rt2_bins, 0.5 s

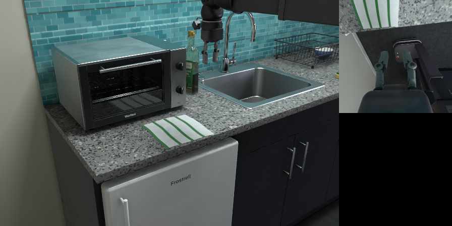R 166 -750 270, 0 0 -100, -100 6 0, 28. Camera 843 60 553, -49 -77 -41, -84 54 -1

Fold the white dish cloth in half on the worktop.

0 128 128 88 128 128 128 153
